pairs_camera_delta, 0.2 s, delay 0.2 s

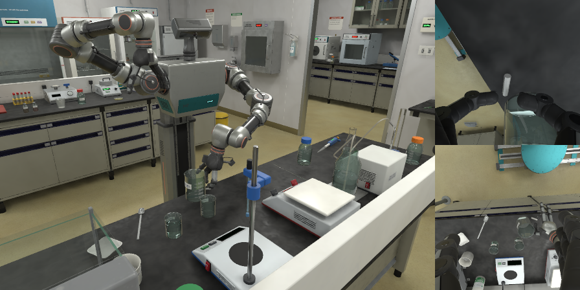R -272 -225 1147, 0 93 37, 78 -23 59, 126, tips 0 -75 145, 23 74 147, 0 74 147, -23 74 147. L -43 172 1267, -27 93 25, 30 33 -89, 22, tips 0 21 129, 23 -103 129, 0 -19 131, -23 -103 129. Base. Camera 653, 0 -93 -37

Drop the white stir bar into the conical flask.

R: position x=+0 y=+0 z=+0 | L: position x=+0 y=+8 z=+7 thumb thumb_x=+0 thumb_y=+0 thumb_z=+1 index index_x=+0 index_y=+0 index_z=+0 middle middle_x=+0 middle_y=+0 middle_z=+0 ring ring_x=+0 ring_y=+0 ring_z=+0 | base forward=+0 left=+0 turn_left=+0.0
